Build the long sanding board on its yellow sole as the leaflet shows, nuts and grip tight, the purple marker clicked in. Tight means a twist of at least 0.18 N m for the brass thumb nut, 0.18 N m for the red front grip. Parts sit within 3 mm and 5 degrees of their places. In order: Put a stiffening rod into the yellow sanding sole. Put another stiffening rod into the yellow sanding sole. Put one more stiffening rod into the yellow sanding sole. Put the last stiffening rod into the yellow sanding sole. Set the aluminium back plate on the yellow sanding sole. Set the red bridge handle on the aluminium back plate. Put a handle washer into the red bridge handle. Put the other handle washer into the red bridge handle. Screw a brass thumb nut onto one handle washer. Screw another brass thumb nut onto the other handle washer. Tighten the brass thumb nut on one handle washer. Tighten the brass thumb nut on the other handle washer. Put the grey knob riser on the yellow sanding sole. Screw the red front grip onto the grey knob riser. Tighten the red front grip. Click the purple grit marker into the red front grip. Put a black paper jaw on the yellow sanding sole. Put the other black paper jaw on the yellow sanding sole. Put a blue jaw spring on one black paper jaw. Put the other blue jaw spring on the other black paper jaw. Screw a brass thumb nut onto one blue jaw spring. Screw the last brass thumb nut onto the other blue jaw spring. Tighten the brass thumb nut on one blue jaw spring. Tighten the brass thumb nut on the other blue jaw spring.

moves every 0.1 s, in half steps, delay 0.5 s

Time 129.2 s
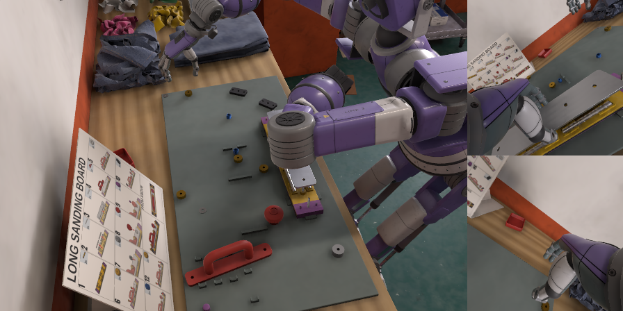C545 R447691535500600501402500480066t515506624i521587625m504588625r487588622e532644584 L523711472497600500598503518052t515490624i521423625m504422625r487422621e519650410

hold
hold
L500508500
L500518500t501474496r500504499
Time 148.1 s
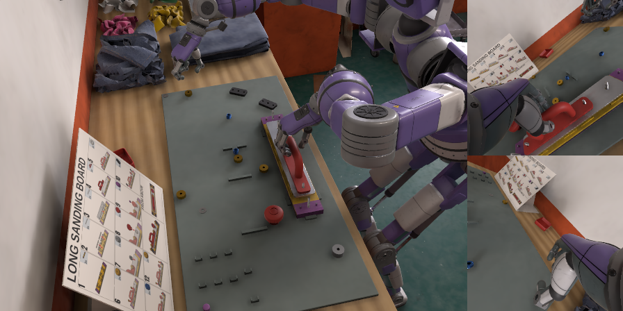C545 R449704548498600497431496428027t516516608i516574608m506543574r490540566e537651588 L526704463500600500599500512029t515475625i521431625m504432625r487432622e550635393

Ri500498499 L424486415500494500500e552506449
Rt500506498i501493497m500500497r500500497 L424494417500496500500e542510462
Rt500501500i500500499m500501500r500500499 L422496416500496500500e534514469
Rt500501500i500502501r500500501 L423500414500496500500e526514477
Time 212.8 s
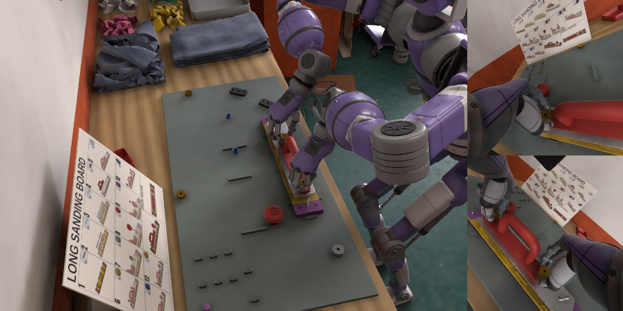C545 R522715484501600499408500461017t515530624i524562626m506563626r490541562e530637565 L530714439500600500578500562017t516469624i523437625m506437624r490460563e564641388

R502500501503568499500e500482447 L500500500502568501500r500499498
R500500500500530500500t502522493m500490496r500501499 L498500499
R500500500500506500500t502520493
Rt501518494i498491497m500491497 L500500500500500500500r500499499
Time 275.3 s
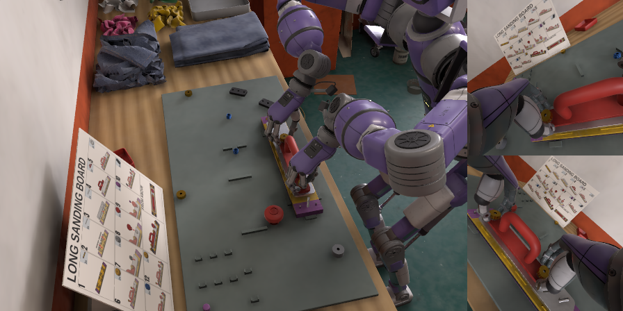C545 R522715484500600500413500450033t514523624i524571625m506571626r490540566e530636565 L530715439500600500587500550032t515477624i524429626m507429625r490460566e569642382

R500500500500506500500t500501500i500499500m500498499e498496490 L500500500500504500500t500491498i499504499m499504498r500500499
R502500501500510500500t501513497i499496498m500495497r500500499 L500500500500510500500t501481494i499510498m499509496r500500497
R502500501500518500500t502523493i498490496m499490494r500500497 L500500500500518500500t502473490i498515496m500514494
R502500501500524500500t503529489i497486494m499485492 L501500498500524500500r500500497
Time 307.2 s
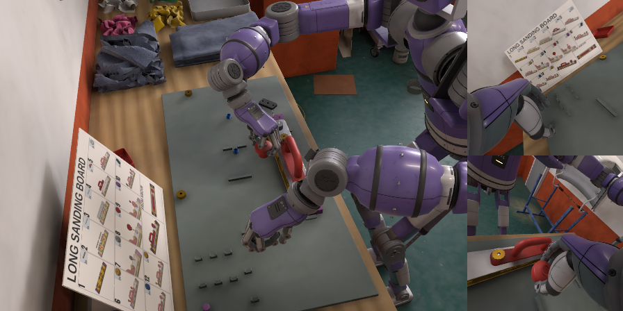C545 R506704467500600499580500440040t515518624i524573625m506572625r490542556e524654540 L505692378500600500598500519038t515480624i524427625m506427625r490460566e602640365

R541508554501472498500
R529518529503486499500
R514518508503494499500
R506510501501498498500
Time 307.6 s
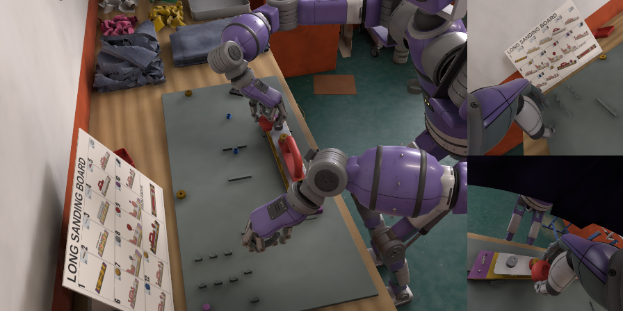C545 R511700489499600499597501475040t515518624i524573625m506572625r490542556e526651552 L505692378500600500598500519038t515480624i524427625m506427625r490460566e602640365

hold
hold
hold
R497508501
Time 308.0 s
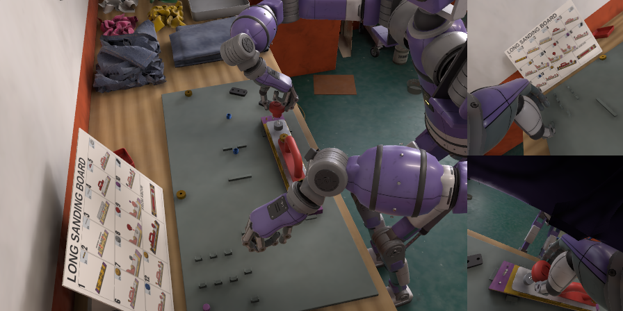C545 R518700501499600500600501497040t514518624i524573625m506572625r490543556e528652561 L505692379500600500598500519038t515480624i524427625m506427625r490460566e602640365

R497516501
R497524501
R500526500
R500522500
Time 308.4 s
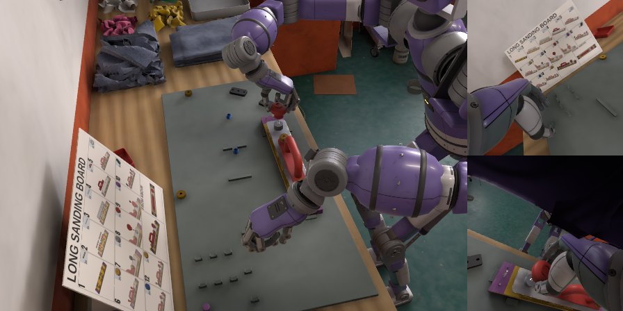C545 R519702501500600500600500497040t514518624i524573625m506572625r490543556e528653561 L505692378500600500598500519038t515480624i524427625m506427625r490460566e602640365

R500516500
hold
hold
Rt502517497
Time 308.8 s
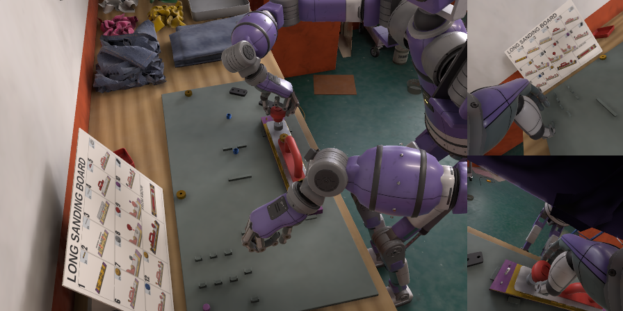C545 R519705501500600500600500497040t514518624i524573625m506572625r490543556e528654561 L505692378500600500598500519038t515480624i524427625m506427625r490460566e602640365

hold
R500500500500502500500
R500500500500508500500
R500500500500522500500
R500502500500558500500e516496542
R498502499500592500500
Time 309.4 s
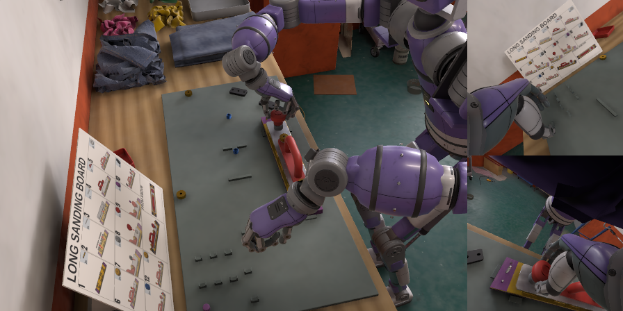C545 R519708501500600500600500497040t514518624i524573625m506573625r490543556e529656561 L505692378500600500598500519038t515480624i524427625m506427625r490460566e602640365

R498500499500608500500
R498502499500614500500e553496590
R497502501498614499500
R497502501497614501500
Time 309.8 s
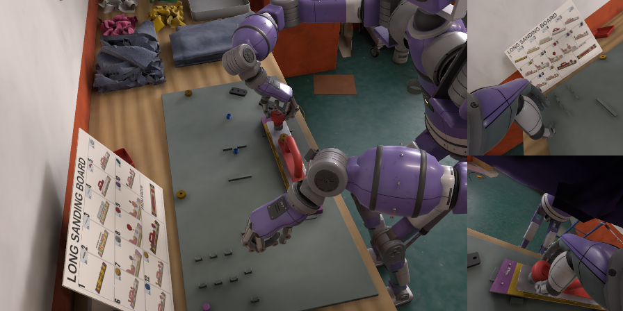C545 R519708501500600500599500485040t514518624i524573625m506572625r490543556e529656562 L505692378500600500598500519038t515480624i524427625m506427625r490460566e602640365

R497502501499604502500
R499502502500598500500e544482549
R499502502498592499500
R499502502500590500500
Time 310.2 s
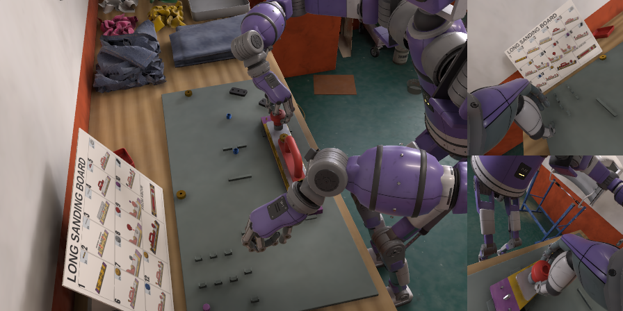C545 R519708501500600501559501420040t514518624i524573625m506572625r490543556e537655578 L505692379500600500598500519038t515480624i524427625m506427625r490460566e602640365

R499502502500590500500
R499504502500594500500
R499504502499596502500
R499502502499602502500
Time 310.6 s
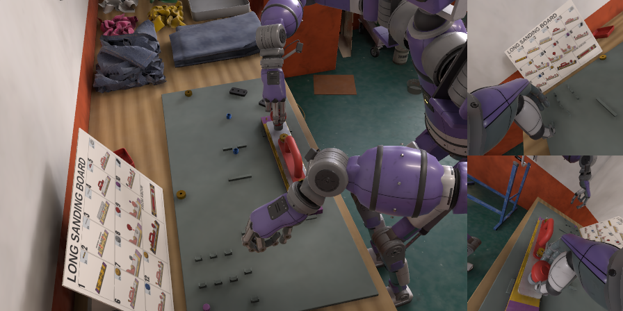C545 R518708501500600501490501401039t515518624i524573625m506572625r490543556e547653591 L505692378500600500598500519038t515480624i524427625m506427625r490460566e602640365

R497502501500608500500
R497504501502616501500e427528405
R500504500502616501500
R500504500503616499500t503518497e432500383
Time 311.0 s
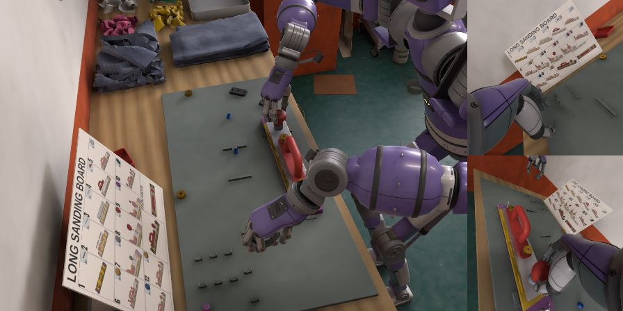C545 R518708501501600500431501428039t514518624i524573625m506572625r490543556e550653593 L505692378500600500598500519038t515480624i524427625m506427625r490460566e602640365

R500504500503614499500e440456387
R500502500504616500500e449422391
R500502500504614500500e465426403
R500502500503584499500e483450437
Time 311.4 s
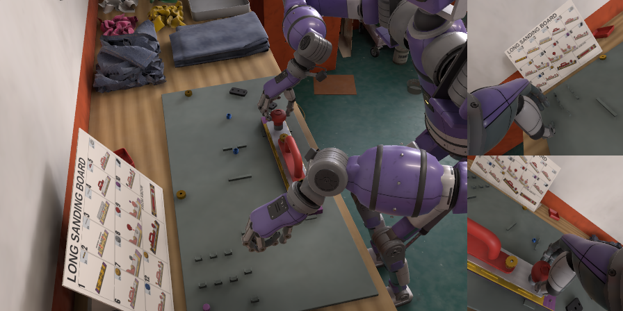C545 R518708501500600499400500498039t514518624i524572625m506572625r490543556e539659581 L505692379500600500598500519038t515480624i524427625m506427625r490460566e602640365

R500502500503544499500
hold
hold
Rt504517497i499493499m500493498
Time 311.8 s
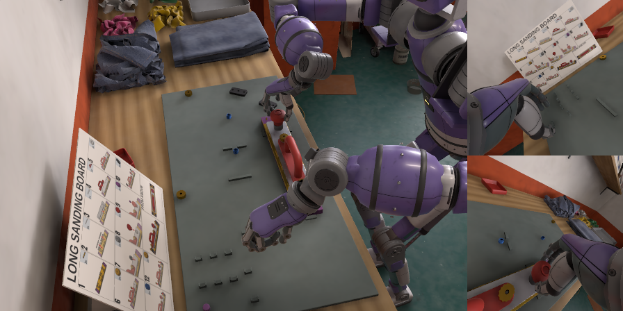C545 R518708501499600499430500572039t514518624i524572625m506572625r490543556e528652559 L505692378500600500598500519038t515480624i524427625m506427625r490460566e602640365

R500502500501498498500t502508499i500496499m500497499e499490497
R500502500501496498500t500499500i500501500m500500501e500484496
R498502499501492498500m500501500e500486500
R498502499501480498500t500499500i500502500m500502500
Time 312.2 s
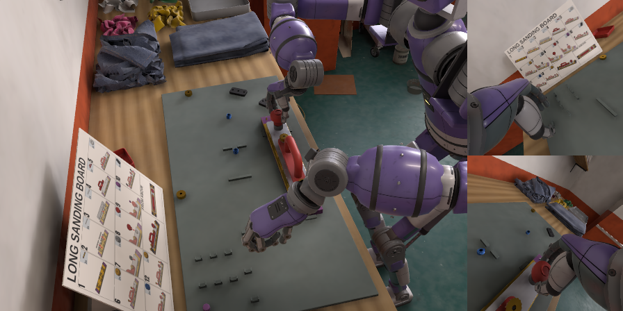C545 R519708501499600500454500589039t514518624i524572625m506572625r490543556e525646551 L505692378500600500598500519038t515480624i524427625m506427625r490460566e602640365

R498502499500444500500t500498500i500502500m500502499
R498502499500408500500t500497500i500503500m500503500e514476555
R502502501500390500500t500493500i500508500m500509500r500498504
R502498501500384500500t500495500m500508500r500499505e537476592
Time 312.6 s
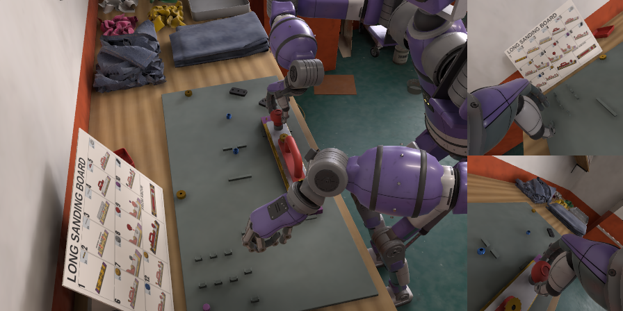C545 R518708501499600500453500588042t514516624i524573625m506573626r490543556e525644550 L505692378500600500598500519038t515480624i524427625m506427625r490460566e602640365

R500498500500384500500t501498500r500499505
R498500499500384500500t501501500m501501500r500499506e560488609
R500502500500386500500r500499505
R501498498498388499500r500499504e568492586
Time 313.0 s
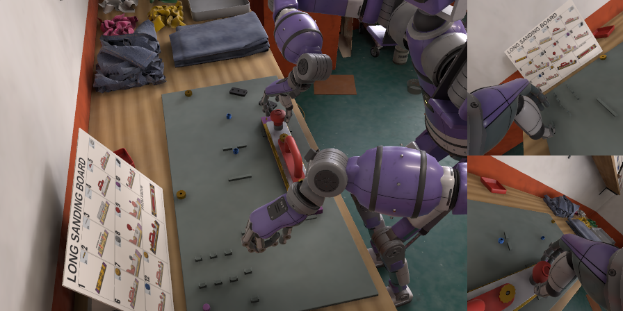C545 R518709501500600500418500557047t514514624i524576625m506576625r490543556e527641556 L505692378500600500598500519038t515480624i524427625m506427625r490460566e602640365

R500498500498400499500
R500498500498410499500
R500498500498420499500e518476513
R498498499498428499500
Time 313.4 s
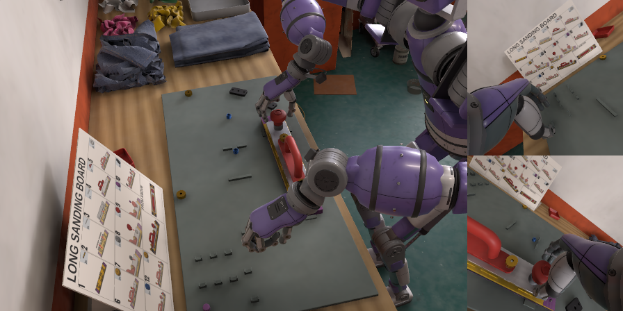C545 R518709501500600501403500477057t515510624i524582625m506583625r490541563e536637576 L505692378500600500598500519038t515480624i524427625m506427625r490460566e602640365

R496498500498436499500e499492497
R497502501498440499500e496526500
R498500499498434499500e490552502
R501498498500422500500e483566490
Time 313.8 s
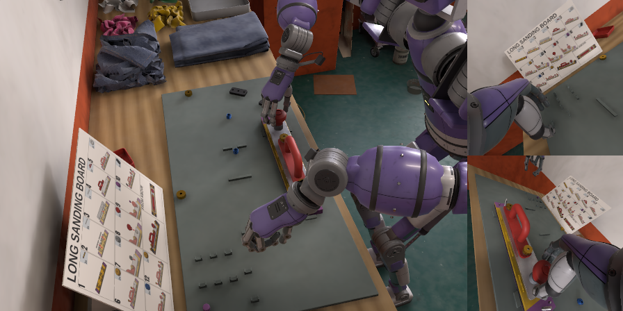C545 R519709501500600501441501420056t515511624i524582625m507582625r490540566e546635589 L505692378500600500598500519038t515480624i524427625m506427625r490460566e602640365

R503500499500414500500
R503500499498402499500
R501502498498392499500
R501500498500386500500
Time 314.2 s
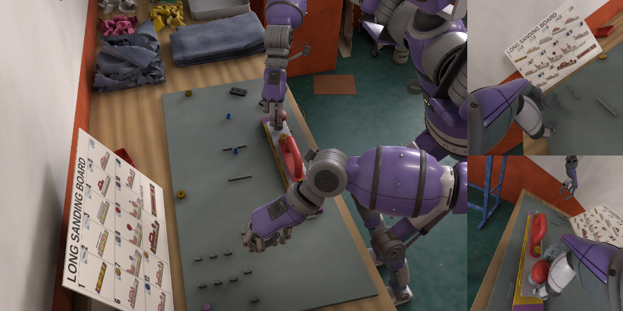C545 R518709501500600501484501401056t515511624i524582625m507582625r490540566e547634589 L505692378500600500598500519038t515480624i524427625m506427625r490460566e602640365

R500500500502386501500e449508415
R502500501502384501500
R500500500502390501500e461488412
R499502502502426501500
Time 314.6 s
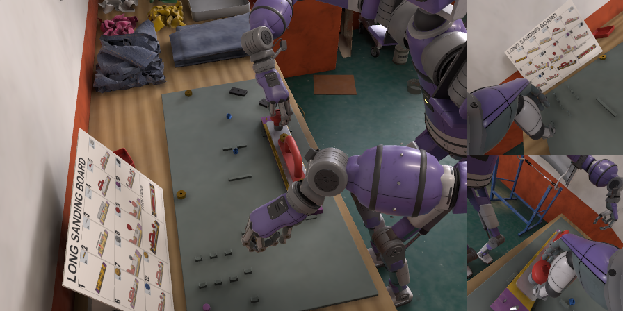C545 R519708501500600500548500412056t515511624i524582625m507582625r490540566e541645585 L505692379500600500598500519038t515480624i524427625m506427625r490460566e602640365

R497500501
R499502502504494502500
R499500502
hold
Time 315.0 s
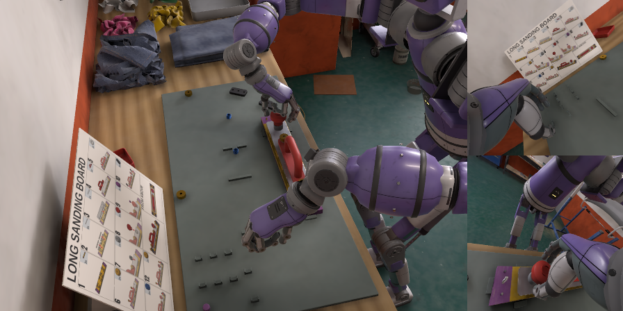C545 R519708501501600499597499475056t515511624i524582625m507582625r490540566e531648568 L505692378500600500598500519038t515480624i524427625m506427625r490460566e602640365

R500500500t500502500i500498500m500498500
R500500500500502500500t500505500i500495500m500495500
hold
Rt500505500i500495500m500495500
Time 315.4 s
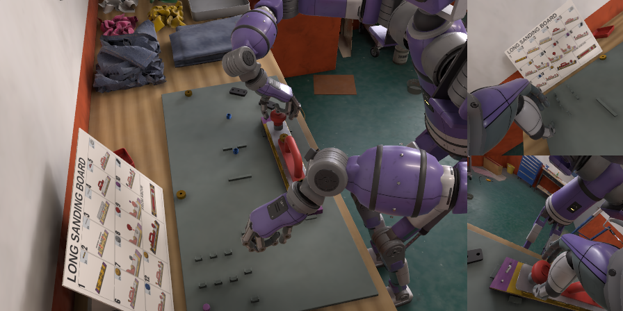C545 R519708501500600500600500498056t515511624i524582625m507582625r490540566e528647560 L505692379500600500598500519038t515480624i524427625m506427625r490460566e602640365

Rt500504500i500495500m500495500
R500500500500502500500t500504500i500495500m500495500
R500500500500504500500t500499500i500495500m500495500
R500500500500508500500t500502500i500499500m500499500
R500502500500518500500t500509499i499497500m499496499r500500499
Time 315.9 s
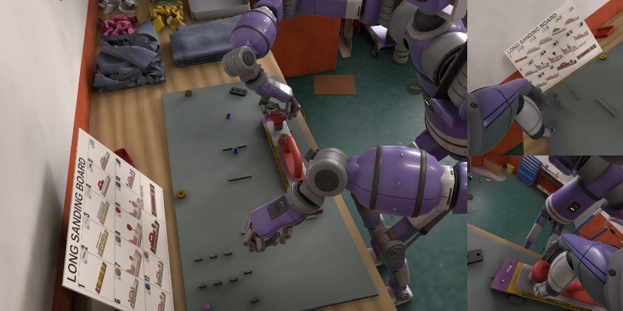C545 R519708501500600500600500497049t515514624i524578625m507578625r490540566e528646560 L505692378500600500598500519038t515480624i524427625m506427625r490460566e602640365

R498502499500552500500t501517497i499495499m499494498r500500497e518496543
R500502500500590500500t502518496i499493498m499492497
R500500500500610500500t502519496i499491498m500491497r500500497e543494588
R500500500500614500500r500500497
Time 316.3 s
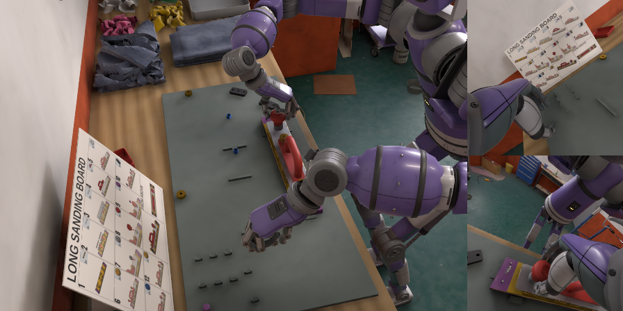C545 R519708501500600500600500495043t515516625i524574625m507574626r490540566e528647560 L505692378500600500598500519038t515480624i524427625m506427625r490460566e602640365

R498500499499612502500t502518497i499491499e556486585
R497500501499610502500r500500497
R497500501497600501500e549474557
R497502501497588501500r500501497
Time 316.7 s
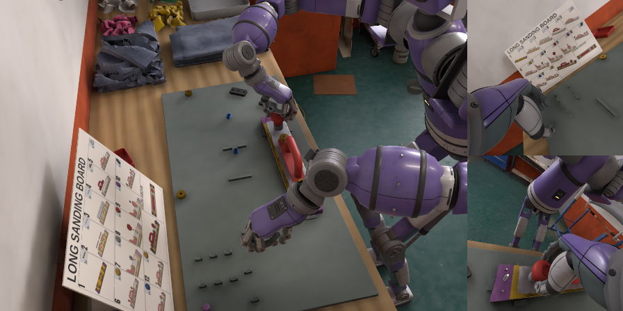C545 R519708501500600501592500460040t515518624i524574625m506573625r490540563e531646568 L505692378500600500598500519038t515480624i524427625m506427625r490460566e602640365

R499502502500578500500
R500502500500574500500e517472512
R500502500500572500500r500501499
R500502500498570499500
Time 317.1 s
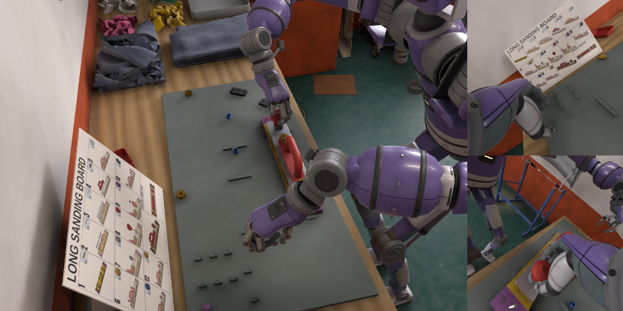C545 R519708501500600501534501406040t515518624i524573625m506573625r490540560e541644585 L505692378500600500598500519038t515480624i524427625m506427625r490460566e602640365

R499502502500574500500e495512498
R499502502500582500500r500501499
R497502501500590500500e467514465
R497502501500602500500
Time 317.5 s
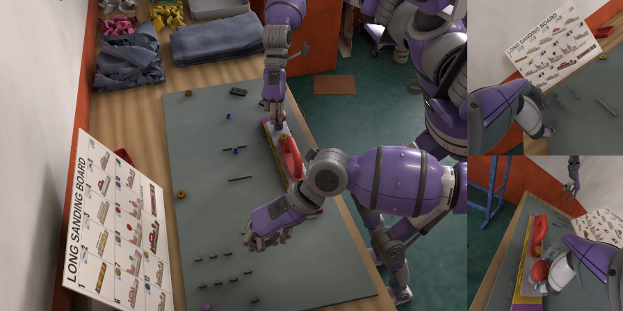C545 R518708501500600501475501403040t515518624i524573625m506573625r490541557e547638591 L505692378500600500598500519038t515480624i524427625m506427625r490460566e602640365

R497502501502608501500e433502416
R497502501502612501500
R497502501502614501500e436512390
R500502500503614499500e447508386
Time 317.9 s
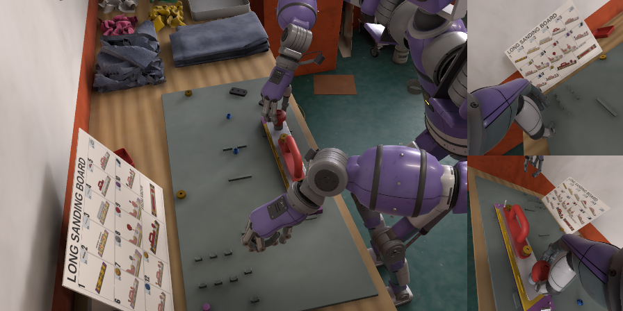C545 R518708501500600500429500429040t515518624i524573625m506573625r490542557e547639590 L505692378500600500598500519038t515480624i524427625m506427625r490460566e602640365

R500504500503616499500e458478384
R500502500503614499500e473448391
R502502501503604499500e487440408 Le502502501
R500502500503566499500t504519496m500493498
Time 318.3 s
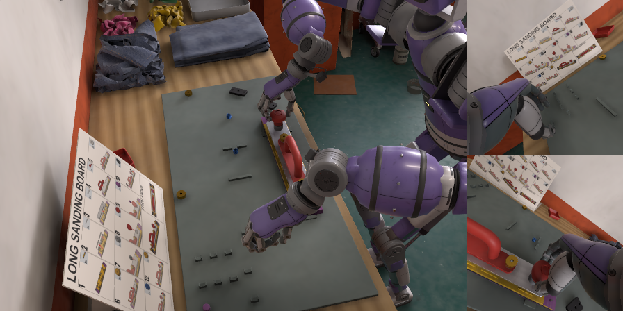C545 R518708501500600499400500498040t515518624i524573625m506572625r490543556e535641575 L505692378500600500598500519038t515480624i524427625m506427625r490460566e602640365

R500502500503524499500e498488479
hold
hold
Rt503513498i499494499m500495499
